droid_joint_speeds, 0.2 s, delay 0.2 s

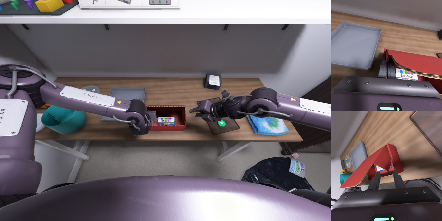R joints 102 73 -119 129 -35 -9 -22, 457 -150 190, 42 47 -78, -20 -78 -59, 36. L joints 92 31 -120 120 -58 -62 -3, 496 102 142, 77 1 -64, 6 -100 5, 2. Torso joints 776. Base. Head 0 54. Camera 127 -1 677, 58 0 -81, 0 -100 0

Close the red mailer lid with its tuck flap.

[-0.47, -0.12, 0.05, -0.80, 0.77, 1.74, 0.78, 0.67, 0.00, 0.00, 0.00, 0.00, 0.00, 0.00, 0.00, 1.00, 0.001, 0.000, 0.000, 0.00, 0.00, 0.00]
